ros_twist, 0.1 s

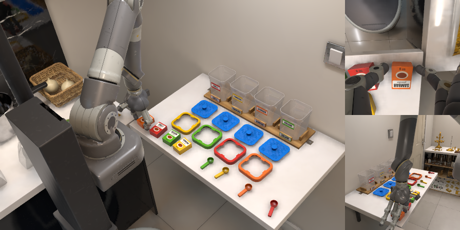R 382 256 28, 0 5 -100, 11 99 5, 62, tips 0 -44 176, 30 124 157, 0 41 178, -30 122 160. Camera -301 -829 1193, 46 58 -67, 71 -70 -11

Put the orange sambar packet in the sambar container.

twist: {linear: {x: 0.000, y: 0.000, z: 0.000}, angular: {x: 0.00, y: 0.00, z: 0.00}}
gripper: {position: 0.062}
thumb: {thumb_x: 0.000, thumb_y: 0.000, thumb_z: 0.000}
index: {index_x: 0.000, index_y: 0.000, index_z: 0.000}
middle: {middle_x: 0.000, middle_y: 0.000, middle_z: 0.000}
ring: {ring_x: 0.000, ring_y: 0.000, ring_z: 0.000}
